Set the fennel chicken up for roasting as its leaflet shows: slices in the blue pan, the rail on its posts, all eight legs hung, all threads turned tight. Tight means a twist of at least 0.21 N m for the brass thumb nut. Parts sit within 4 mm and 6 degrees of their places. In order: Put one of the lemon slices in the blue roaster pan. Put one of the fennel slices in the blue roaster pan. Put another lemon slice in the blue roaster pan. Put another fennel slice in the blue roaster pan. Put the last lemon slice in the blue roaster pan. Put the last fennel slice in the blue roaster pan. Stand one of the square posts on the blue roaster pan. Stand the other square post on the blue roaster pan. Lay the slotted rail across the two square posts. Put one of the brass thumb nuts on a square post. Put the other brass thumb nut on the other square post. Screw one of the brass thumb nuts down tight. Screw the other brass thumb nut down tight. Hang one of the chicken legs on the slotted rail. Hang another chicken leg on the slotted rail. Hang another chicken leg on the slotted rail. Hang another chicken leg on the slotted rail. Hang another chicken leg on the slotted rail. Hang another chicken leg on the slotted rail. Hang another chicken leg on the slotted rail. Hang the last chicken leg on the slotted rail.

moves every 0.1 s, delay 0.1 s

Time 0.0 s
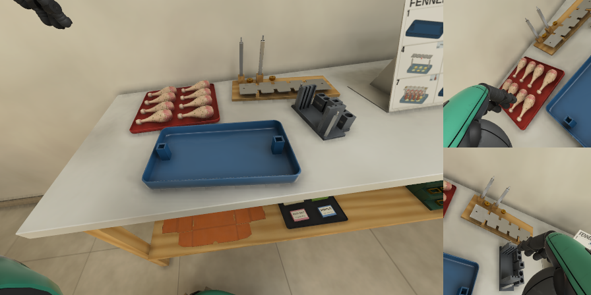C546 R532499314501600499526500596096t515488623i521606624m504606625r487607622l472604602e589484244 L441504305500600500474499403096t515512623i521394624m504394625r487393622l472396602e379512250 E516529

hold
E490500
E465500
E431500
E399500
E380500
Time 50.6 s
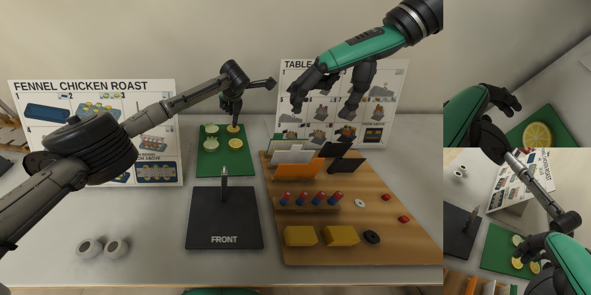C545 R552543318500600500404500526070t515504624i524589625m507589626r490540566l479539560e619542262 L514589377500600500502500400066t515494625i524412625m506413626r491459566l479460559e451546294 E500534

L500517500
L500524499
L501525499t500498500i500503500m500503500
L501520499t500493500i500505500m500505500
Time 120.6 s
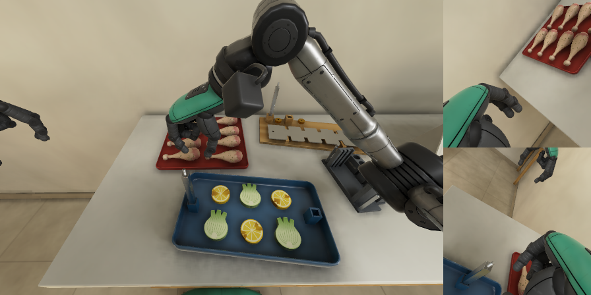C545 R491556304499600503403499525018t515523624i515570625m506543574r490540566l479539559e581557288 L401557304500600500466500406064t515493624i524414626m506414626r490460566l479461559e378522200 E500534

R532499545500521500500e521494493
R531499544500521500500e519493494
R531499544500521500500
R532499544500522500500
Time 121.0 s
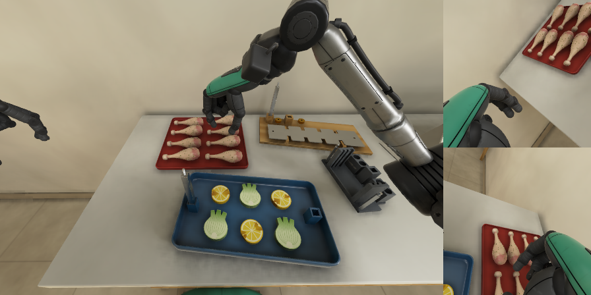C545 R503555321500600503413498549018t515523624i515570625m507543574r490540566l479539559e589555285 L401557304500600500466500406064t515493624i524414626m506414626r490460566l479461559e378522200 E500534

R532498544500522500500
R532498544500521500500
R531498544500521500500
R531499544500521500500
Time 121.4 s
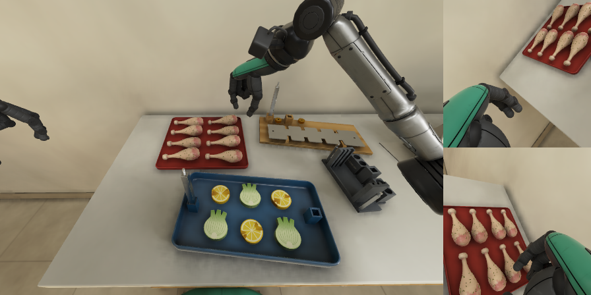C545 R517554341500600502434499576018t515523624i515570625m507543574r490540566l479539559e593553284 L401557304500600500466500406064t515493624i524414626m506414626r490460566l479461559e378522200 E500534

R531499544500521499500
R531499544500521499500
R531499543500521500500
R531499544501521500500
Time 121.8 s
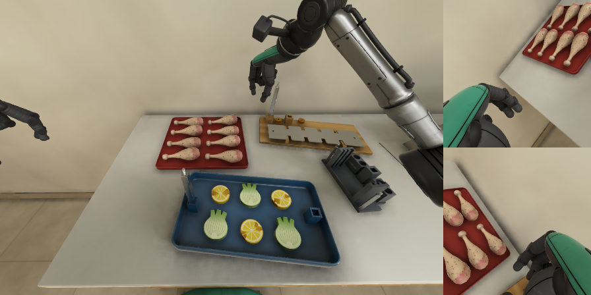C545 R530554359500600500460500592018t515523624i515570625m507543574r490540566l479539559e592549285 L401557304500600500466500406064t515493624i524414626m506414626r490460566l479461559e378522200 E500534

R531499544501522500500
R530498544500522500500
R530498544500521499500
R529499543500520499500
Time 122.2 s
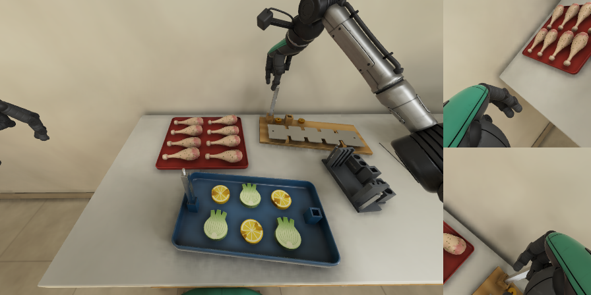C545 R543553378499600499490500599018t515523624i515570625m507543574r490540566l479539559e587544289 L401557304500600500466500406064t515493624i524414626m506414626r490460566l479461559e378522200 E500534

R526499539501518499500
R520499530501515499500
R512499520501510499500
R505499509
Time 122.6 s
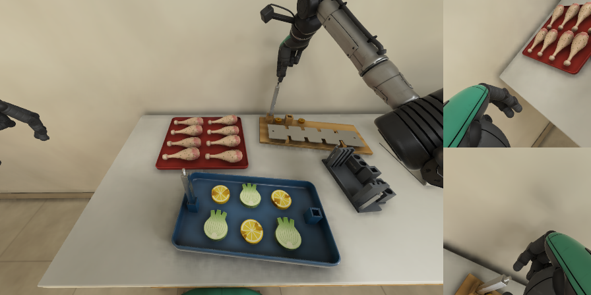C545 R553553391500600499511501599018t515523624i515570625m507543574r490540566l479539559e577536293 L401557304500600500466500406064t515493624i524414626m506414626r490460566l479461559e378522200 E500534

hold
R499499500501500500500
hold
R500503500
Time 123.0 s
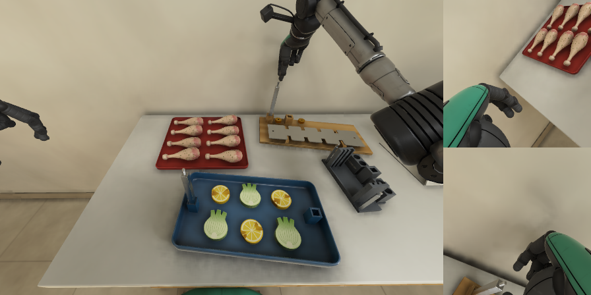C545 R554553394500600500516500599018t515523624i515570625m507543574r490540566l479539559e574534294 L401557304500600500466500406064t515493624i524414626m506414626r490460566l479461559e378522200 E500534

R500511500
R500519500t500504500i500495500
R500524500
R500523500500499500500t500504500i500495500e508511497
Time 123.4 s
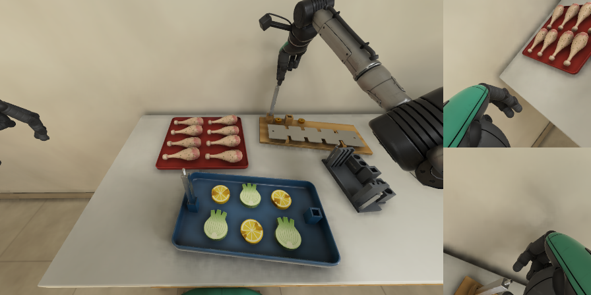C545 R554558394500600500515500599015t515525624i515568625m507543574r490540566l479539559e575537293 L401557304500600500466500406064t515493624i524414626m506414626r490460566l479461559e378522200 E500534

R501519500t500503500i500495500e506508498
R500511500t500503500i500495500
Rt499503500i500495500
Rt500503500i501494500
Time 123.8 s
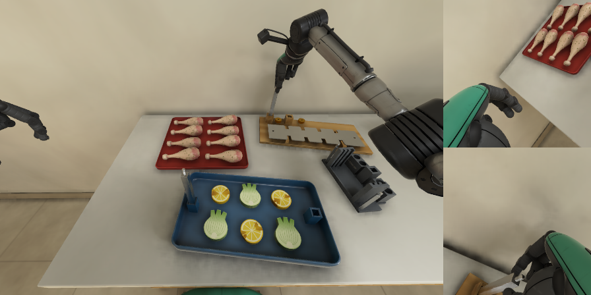C545 R554565394500600500514500599008t515529624i515562626m507543574r490540566l479539559e577541292 L401557304500600500466500406064t515493624i524414626m506414626r490460566l479461559e378522200 E500534

Rt500504500
hold
Rt500501500i500497499
Rt500507498i501491497m500500499r500500499l500500499
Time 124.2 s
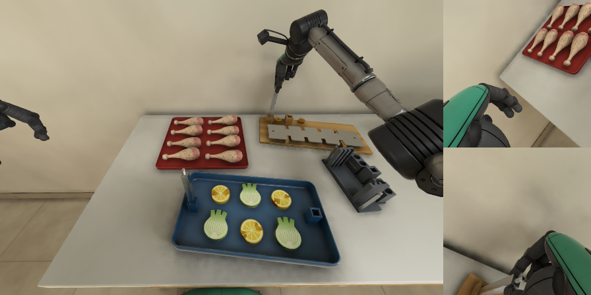C545 R554565394500600500515500599004t515532624i516558626m507543574r490540566l479539559e577541292 L401557304500600500466500406064t515493624i524414626m506414626r490460566l479461559e378522200 E500534

Rt501513496i502485494m500500497r500500497l500500497
Rt502517494i503483493l501500497
Rm500500497r500500497
R500496499m500500497r500500497l501501497
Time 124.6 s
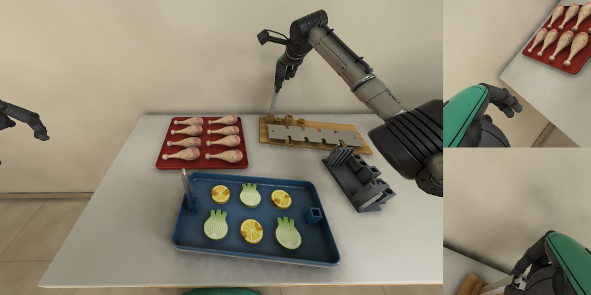C545 R554565394500600500514500599002t515533624i516556625m507543572r490540563l479539557e577541292 L401557304500600500466500406064t515493624i524414626m506414626r490460566l479461559e378522200 E500534

R500486499m500500497
R501475500m500500497r500500497l500500498
R500466499m500500497r499500497l500500498
R500462494500498500500
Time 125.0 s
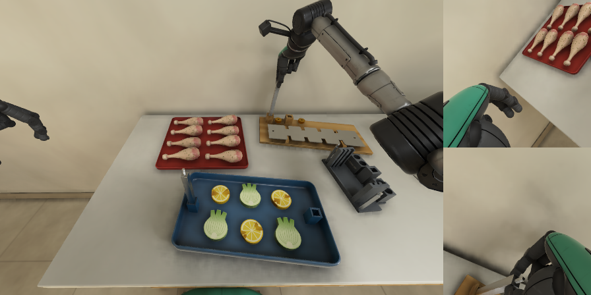C545 R555559394500600500515500599002t515533624i516556625m507543568r491540560l479539554e577538293 L401557304500600500466500406064t515493624i524414626m506414626r490460566l479461559e378522200 E500534

R501461483500492500500m500500497r500501498l500501498
R502462473500487500500
R503462464500483500500
R502462460500481500500m500501498r499501499l500501499
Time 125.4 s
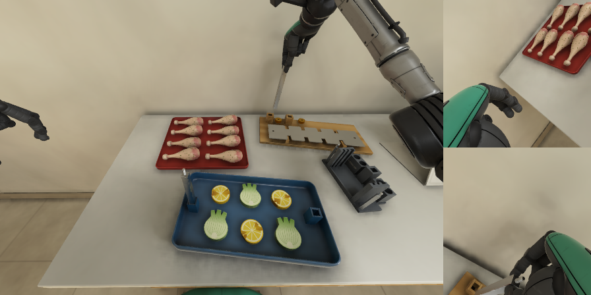C545 R555545388500600500505500600002t515533624i516556625m507544565r490541557l479540552e580534292 L401557304500600500466500406064t515493624i524414626m506414626r490460566l479461559e379522200 E500534

R502462457500479500500e527495488
R501464456499479501500
R502467453499479501500r500502499l500501500
R502474450499479501500
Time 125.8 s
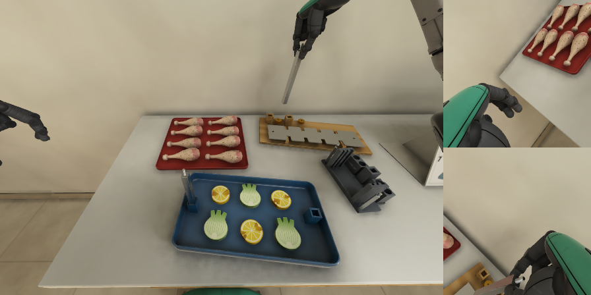C545 R555529369500600501474499597002t515533624i516556625m507545563r490542556l478541551e591533288 L401557304500600500466500406064t515493624i524414626m506414626r490460566l479461559e378522200 E500534

R503481448499478500500
R503487446499478500500
R503493445499479500500e528504479
R502498444499479500500e533501473
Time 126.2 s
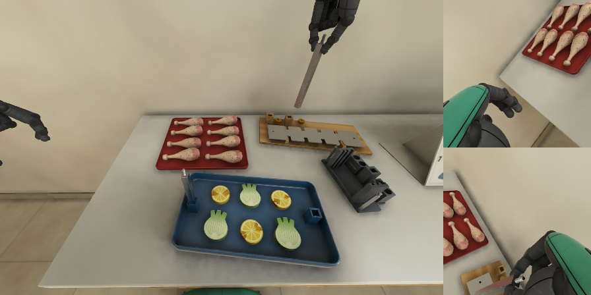C545 R556521347500600502447499584002t515533624i516556625m507545563r490543556l478542551e600535282 L401557304500600500466500406064t515493624i524414626m506414626r490460566l479461559e378522200 E500534

R502502443498479501500e533500470
R502506444498479501500e528506471
R502513446499478501500
R502520449499478500500
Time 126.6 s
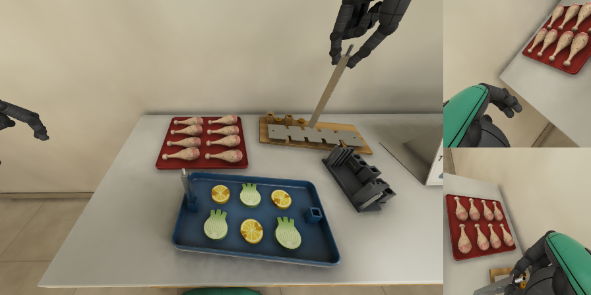C545 R557523325500600501425499566002t515533624i516556625m507545563r490543556l478542551e613536270 L401557304500600500466500406064t515493624i524414626m506414626r490460566l479461559e378522200 E500534

R502527453498479500500
R502532456498480500500
R502536458498480501500
R502535462499481501500
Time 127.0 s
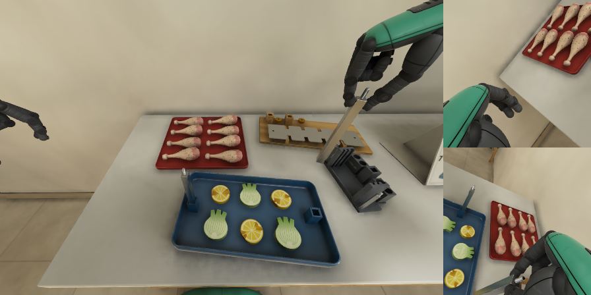C545 R558534306500600501409500541002t515533624i516556625m507545563r490543556l478542551e622542256 L401557304500600500466500406064t515493624i524414626m506414626r490460566l479461559e378522200 E500534

R501529470499485501500e516492456
R501522476499489500500
R501519479499490500500
R498518481499489500500e505491476
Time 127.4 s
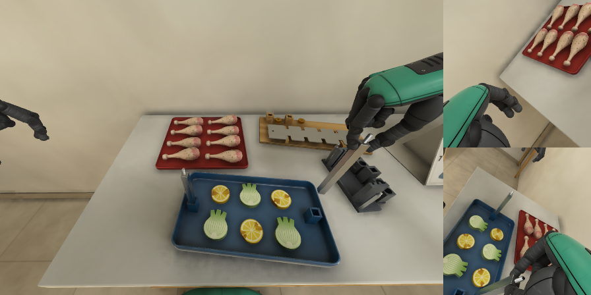C545 R558545295500600501403500524002t515533624i516556625m507545563r490543556l478542551e629540238 L401557304500600500466500406064t515493624i524414626m506414626r490460566l479461559e378522200 E500534

R499515484499492500500e495536506
R501513488499495501500e491553514
R503510493500497501500
R502504495
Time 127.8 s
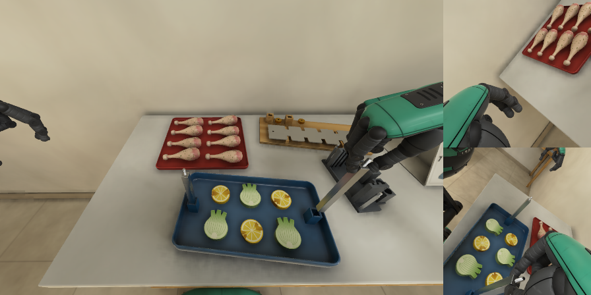C545 R558552288499600500401499512002t515533624i516556625m507545563r490543556l478542551e628549236 L401557304500600500466500406064t515493624i524414626m506414626r490460566l479461559e378522200 E500534

hold
hold
hold
R498504503499499499500
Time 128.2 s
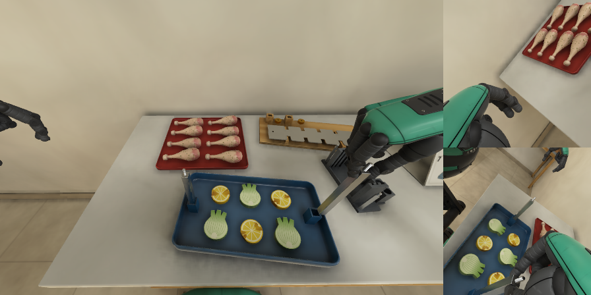C545 R559553287499600500401499511002t515533624i516556625m507545563r490543556l478542551e628552236 L401557304500600500466500406064t515493624i524414626m506414626r490460566l479461559e378522200 E500534

R496508504500497499500
R497509503
R498508502
R499508501
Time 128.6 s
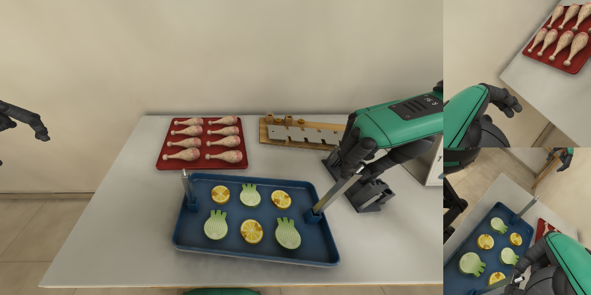C545 R558556288500600500400500508002t515533624i516556625m507545563r490543556l478542551e628551236 L401557304500600500466500406064t515493624i524414626m506414626r490460566l479461559e378522200 E500534

R500507500
R500504499
R500501500
hold
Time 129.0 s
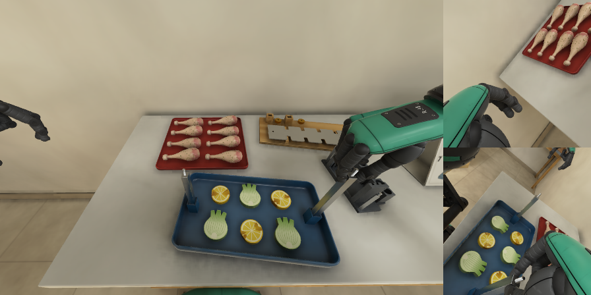C545 R557558288500600500400500508002t515533624i516556625m507545563r490543556l478542551e627553235 L401557304500600500466500406064t515493624i524414626m506414626r490460566l479461559e378522200 E500534

hold
R500506499
R500512499
R500517500
R500517500
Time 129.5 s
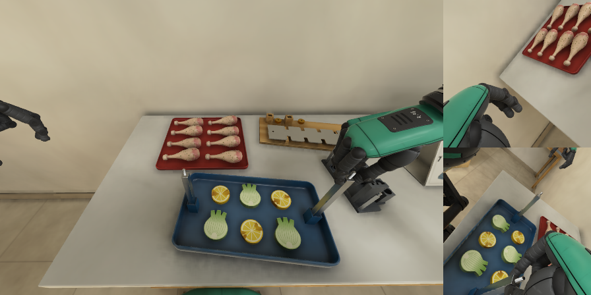C545 R557560288500600500400500508002t515533624i516556625m507545563r490543556l478542551e627555235 L401557304500600500466500406064t515493624i524414626m506414626r490460566l479461559e378522200 E500534

R500515500
R500511500t501512497i502488496
R500506500t501504499i501496499
R500503499t500499500i500501500
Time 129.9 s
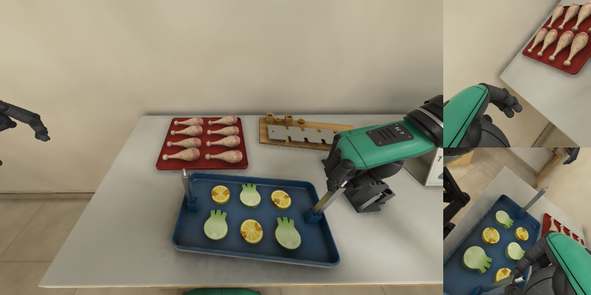C545 R557567289500600500400500508003t515533624i516556625m507545563r490543556l478542551e626560233 L401557304500600500466500406064t515493624i524414626m506414626r490460566l479461559e378522200 E500534

Rt500499500
Rt500498500i500502500
Rt500498500i500502500
Rt500494500i499508500m500500502r500499501l500499501
Ri499508500m500499505r500500503l500500503
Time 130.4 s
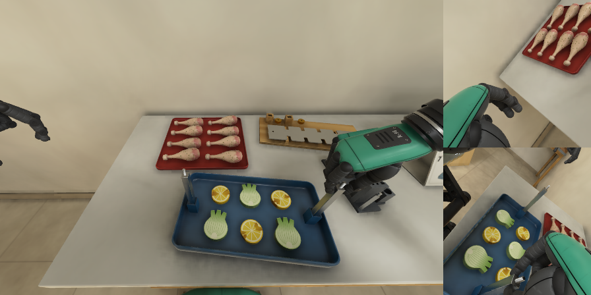C545 R557568288500600500400500508006t515530624i516559625m507545563r490543556l478542551e625561232 L401557304500600500466500406064t515493624i524414626m506414626r490460566l479461559e378522200 E500534

Rt500497500m500499504r500499504l500499504
Rt500501500m499499507r500497505l501497504
R500493500t500501500r500498506l501498505
R500482500m500500505r500500503
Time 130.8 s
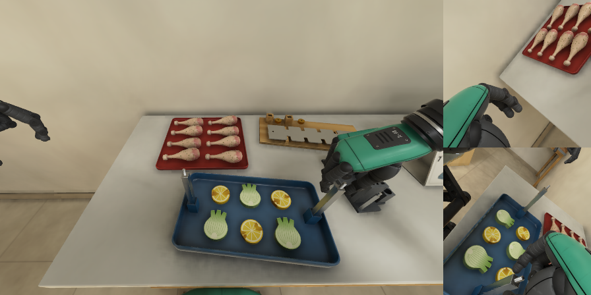C545 R557568288500600500400500508014t515526624i515567625m507543569r490542560l478540555e625561232 L401557304500600500466500406064t515493624i524414626m506414626r490460566l479461559e378522200 E500534

R500474500r500501503
R500472500r500500502l500500502
R500478500m500500501
R500488500
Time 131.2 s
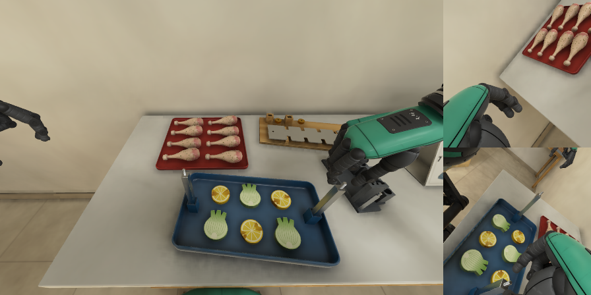C545 R557559288501600500400501508014t515526624i515567626m507543573r490541565l479539559e627554235 L401557304500600500466500406064t515493624i524414626m506414626r490460566l479461559e378522200 E500534

R500497500
hold
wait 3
Rt500496501i500506501m499500504r500499501
Rt500484503i500516502m499504521r500497512l501499504
